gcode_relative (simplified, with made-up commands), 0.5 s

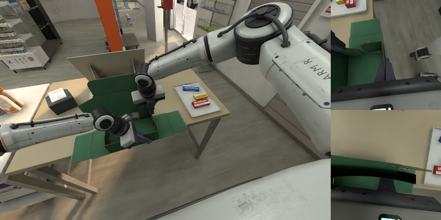R 560 -75 889, 23 -6 -97, 2 -100 6, 0. L 442 -25 819, 2 -50 -87, -100 -3 -1, 3. Base. Head -17 48. Camera 145 -23 1358, 64 -19 -74, -29 -96 0

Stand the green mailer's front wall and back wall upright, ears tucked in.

T1 G91 G1 X-27.1 Y-0.9 Z-7.7 A-0.1 B5.5 C-0.2 S0.0
T2 G91 G1 X0.3 Y-0.5 Z0.0 A0.3 B-0.2 C0.3 S0.1
